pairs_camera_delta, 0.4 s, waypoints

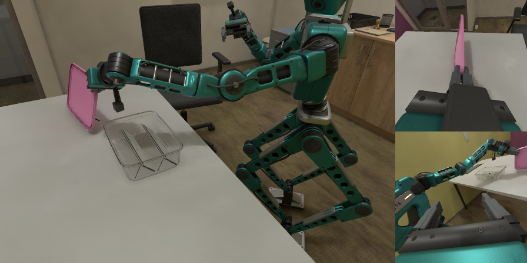R 161 -403 1106, -12 67 -73, -97 7 23, 94. L -319 -139 828, -59 11 80, 80 -7 60, 8. Camera 498, -1 -83 -55

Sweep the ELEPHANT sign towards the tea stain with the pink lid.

R: position x=+0 y=+0 z=+0 | L: position x=+23 y=-6 z=+8 rotation rx=+0.2 ry=+8.8 rz=+6.1 grip=-8
